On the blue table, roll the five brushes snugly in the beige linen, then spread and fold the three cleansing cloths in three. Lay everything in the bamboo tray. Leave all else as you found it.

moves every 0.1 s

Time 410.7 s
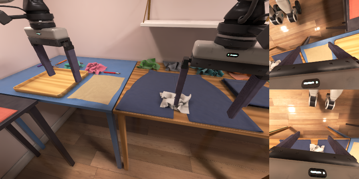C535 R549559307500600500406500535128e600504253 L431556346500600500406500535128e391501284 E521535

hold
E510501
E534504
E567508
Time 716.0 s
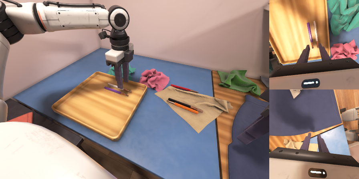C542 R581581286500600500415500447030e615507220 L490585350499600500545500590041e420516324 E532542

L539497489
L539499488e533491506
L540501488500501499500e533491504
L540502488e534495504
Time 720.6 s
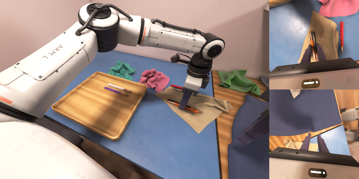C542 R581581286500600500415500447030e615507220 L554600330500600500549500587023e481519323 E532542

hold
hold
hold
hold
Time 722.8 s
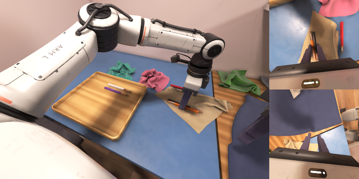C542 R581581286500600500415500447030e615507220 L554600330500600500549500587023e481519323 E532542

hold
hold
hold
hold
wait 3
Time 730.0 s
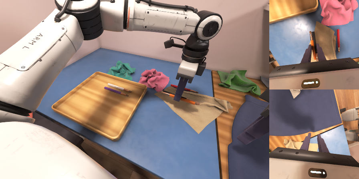C542 R581581286500600500415500447030e615507220 L545587331500600500549500587022e471512324 E532542

L476498503500499500500
L468498503
L463499503500499501500
L461498503e463495503
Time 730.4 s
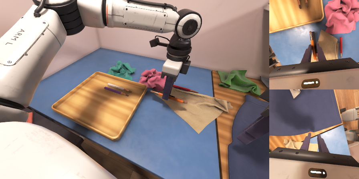C542 R581581286500600500415500447030e615507219 L532586332500600501548499588022e457510327 E532542

L459498504499499501500
L459498504499498500500
L459499504
L459498504500499501500
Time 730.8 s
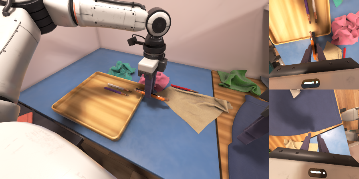C542 R581581286500600500415500447030e615507219 L514585334501600500546499589022e439511327 E532542

L459499503500499501500e463502494
L459500502500499501500e463503492
L459501501500499501500e462507491
L459502500499499501500e461510489
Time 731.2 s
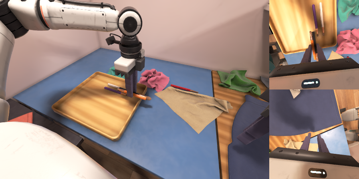C542 R581581286500600500415500447030e615507219 L496585335500600501545499589022e421513324 E532542

L460503499499498501500
L460503499
L462505499500499501500
L464508500
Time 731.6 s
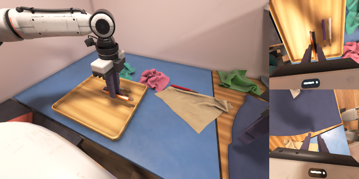C542 R581581286500600500415500447030e615507219 L478587335500600500543500590022e405520317 E532542

L471514500500499501500
L479518500
L488518500
L495517500500500500500
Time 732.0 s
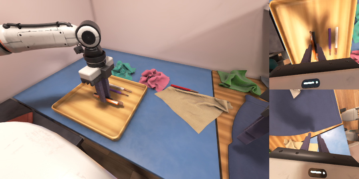C542 R581581286500600500415500447030e615507219 L468594334500600500542500591022e396527313 E532542

L498513501
L499508500
L500503500
hold
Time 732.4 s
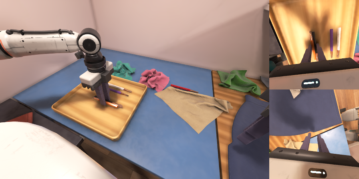C542 R581581286500600500415500447030e615507220 L468598335500600500542500591022e396528313 E532542

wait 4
L500500500500500500511
hold
hold
hold
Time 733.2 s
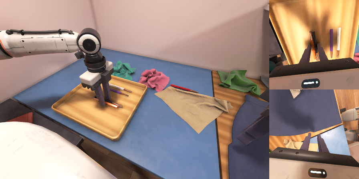C542 R581581286500600500415500447030e615507220 L468598335500600500542500591033e396528313 E532542

hold
hold
R498500502500499500500 L501493500
R496501504 L503486500
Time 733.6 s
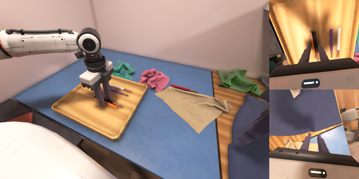C542 R581581287500600500416500446030e615507220 L468597335500600500542500591033e396528313 E532542

R494502506 L509481501500502500500e508487504
R491502509500499500500 L515479502500504500500
R489503511 L525483504500506500500
R489503512 L533489507500508500497
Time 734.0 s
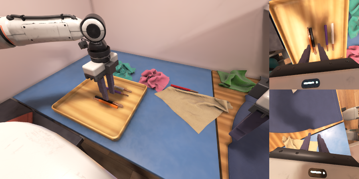C542 R577582290500600500416500445030e613508225 L475588336500600500547500588033e402522316 E532542

R489504512 L539493508500510500500
R488504512e491498513 L541495508500511500500
R488504512e490497513 L542496508500511499500
R489503512501500500497 L543497509500511499500
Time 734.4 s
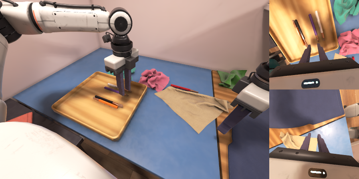C542 R572584296500600500416500445030e609507231 L492586339499600500561501579030e420515324 E532542

R488505511 L543499508500511499500e541491510
R488506512500500500500 L543501508501511499500e541493508
R489507512 L542504508501510499500e540499507
R489509511 L542508508500510499500e540502505
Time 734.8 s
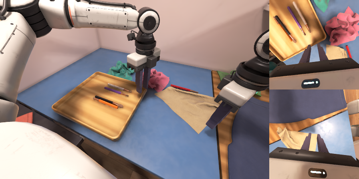C542 R567587301500600500416500445027e605508237 L512586343499600500573501568030e439513328 E532542

R489510511 L541510508500510499500
R490510511 L539510508501509499500
R491512509 L533512506501507499500
R492514507 L526514505501506500500
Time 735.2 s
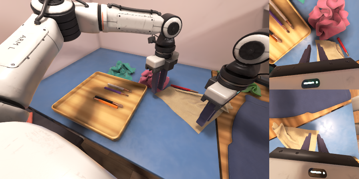C542 R562591305500600500416500446027e601511243 L528591346500600499582501558030e456516329 E532542

R494515504 L517516504
R497516503 L510516502501502499500
R498514501 L505515501
R499512500 L502513501
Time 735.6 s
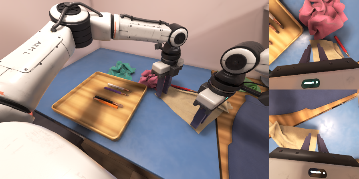C542 R560598307500600500416500446027e600514245 L534598347500600500584500554030e462520329 E532542

R500509500 L500509500
R500506500 L499506500
hold
L500501500500500500497
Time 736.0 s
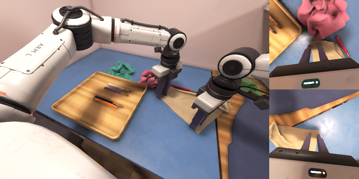C542 R560601307500600500416500445027e601516246 L534601347500600500584500554030e462521330 E532542

L500501500500500500496
R500501500 L500501500500500500508
hold
hold
hold
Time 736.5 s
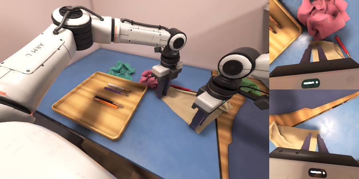C542 R560601307500600500416500445027e601516246 L534601347500600500584500554028e462521330 E532542

hold
hold
hold
R500501500500500500495 L500501500500500500495
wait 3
R500501500500500500495 L500501500500500500495
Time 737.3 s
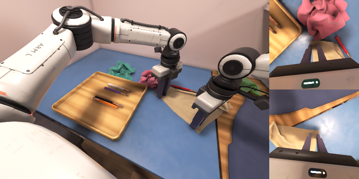C542 R560601307500600500416500445022e601516246 L534601347500600500584500554023e462521330 E532542

hold
R500501500500500500495 L500501500500500500495
hold
R500501500500500500497 L500501500500500500496
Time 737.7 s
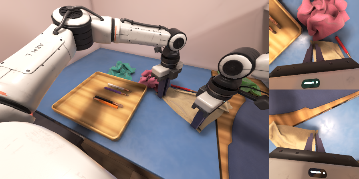C542 R560601307500600500416500445013e601516246 L534601347500600500584500554013e462521330 E532542

hold
R500501500500500500497 L500501501500500500497
hold
R500501500500500500497
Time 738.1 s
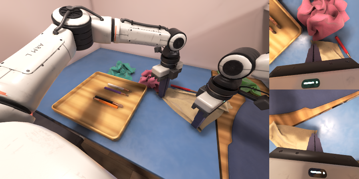C542 R560601307500600500416500445002e601516246 L534601347500600500584500554002e462521330 E532542

hold
L500501500500500500497
R500501500500500500505
hold
L500501500500500500505
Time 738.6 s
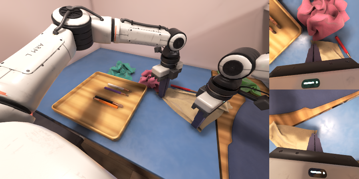C542 R560601307500600500416500445002e601516246 L534601347500600500584500554002e462521330 E532542

hold
hold
hold
hold
R500494501 L499494500500499500500e500495499
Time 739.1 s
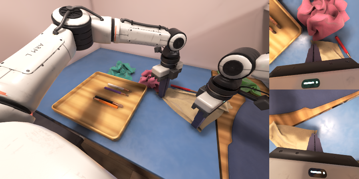C542 R560601307500600500416500445002e601516246 L534601347500600500584500554002e462521330 E532542

R501486501500499499500e497490498 L499486499e498490498
R502476501501498498500e497485496 L500475498501498499500e495486497
R503468502502496497500e497483494 L499468497502496497500e490483497
R505463503503494496500e496481492 L498463497503494496500e485481496
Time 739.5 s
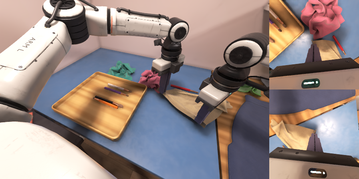C542 R561591307503600502418503443002e599510244 L534591346502600502582497557002e459516329 E532542

R507460505504493494500e495480491 L497460497504493494500e482480495
R508459507505492493500e495480491 L498459497505492494500e481479493
R509459508506491493500e495481490 L498459498506491494500e483480493
R511460510507490493500e496482489 L499460499506490493500e484481492
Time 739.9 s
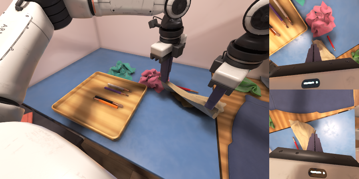C542 R564573310511599511427515434002e598501240 L533573345511599511573484566002e451506326 E532542

R512461512508490493500e497484489 L500460499507490493500e485481491
R512460513508490492500e497486489 L500460500508489493500e488481490
R512460514508489492500e498487489 L500461501508489493500e490481489
R512461515509489493500e498488489 L501461502508490493500e492482488
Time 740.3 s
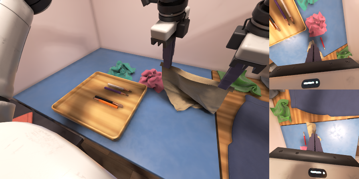C542 R570555316519595525441531426002e596495235 L533555345519595525559468574002e445498321 E532542

R511461515509490493500 L501461502509490494500e495482488
R511461516509491494500 L502461503509491494500e498483487
R510461516510492494500 L503461504509492494500
R509463516509492494500 L503463504509492495500
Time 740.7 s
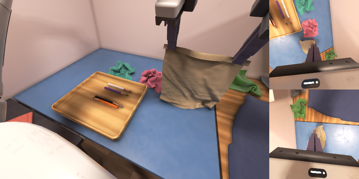C542 R574537323523588541456547424002e596490231 L533537346524588541544453576002e444490315 E532542

R508466514508493495500 L503466504509493496500
R506475511507495497500 L502475504506495497500
R505483508505496498500 L501483503504496497500
R503491504 L500491501
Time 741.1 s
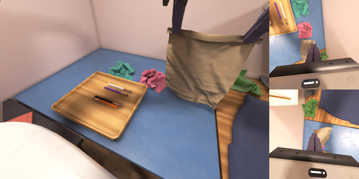C542 R577526328524582551465557425002e596489229 L534525348524583551535443575002e445486312 E532542

R500497501501500499500 L500497500
hold
R500501500
hold
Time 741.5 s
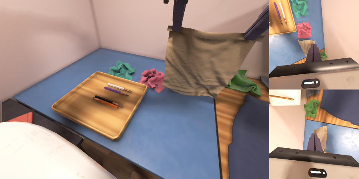C542 R577525328524582552466558426002e596489229 L534525348524582552534443575002e445486312 E532542

hold
hold
hold
hold
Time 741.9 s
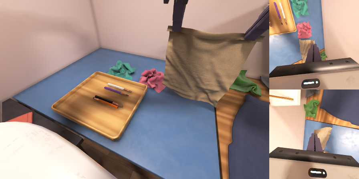C542 R578525328524582552466558426002e596489229 L534525348524582552534443575002e445486312 E532542

hold
hold
hold
hold
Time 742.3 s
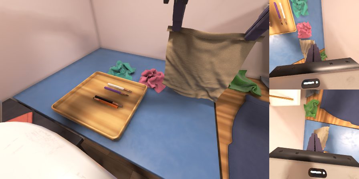C542 R578525328524582552466558426002e596489229 L534525348524582552535443575002e445486312 E532542

hold
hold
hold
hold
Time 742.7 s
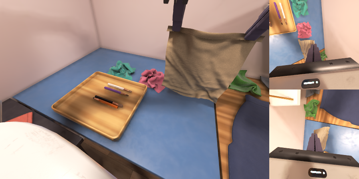C542 R578525328524582552466558426002e596489229 L534525348524582552534443575002e445486312 E532542

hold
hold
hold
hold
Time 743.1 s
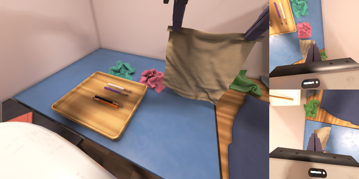C542 R578525328524582552466558426002e596489229 L534525348524582552534443575002e445486312 E532542

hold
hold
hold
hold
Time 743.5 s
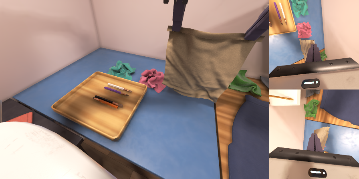C542 R578525328524582552466558426002e596489229 L534525348524582552534443575002e445486312 E532542

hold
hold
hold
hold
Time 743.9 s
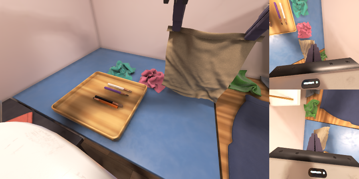C542 R578525328524582552466558426002e596489229 L534525348524582552534443575002e445486312 E532542

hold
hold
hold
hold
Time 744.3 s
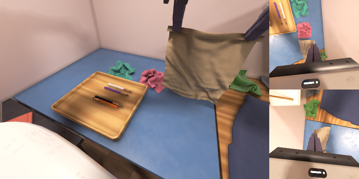C542 R578525328524582552466558426002e596489229 L534525348524582552534443575002e445486312 E532542

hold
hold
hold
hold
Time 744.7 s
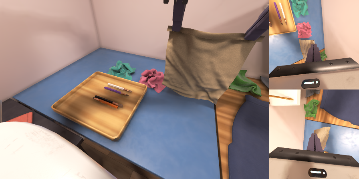C542 R578525328524582552466558426002e596489229 L534525348524582552534443575002e445486312 E532542

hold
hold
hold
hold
